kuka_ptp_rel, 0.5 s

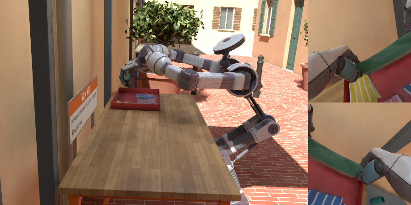R joints 138 39 -89 94 62 -75 62, 904 -128 1008, 11 0 -99, 99 -6 11, 0, tips 22 50 152, 29 71 154, 6 69 153. L joints 131 37 -79 92 59 -78 55, 909 111 1009, 11 1 -99, -99 1 -11, 0, tips 22 -51 151, 30 -71 154, 6 -67 153. Torso joints 271. Base. Camera 731 2346 1459, -1 -97 -26, -100 0 4

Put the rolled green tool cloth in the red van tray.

SET_base({forward 2.2, left -27.1, turn_left 0.00})
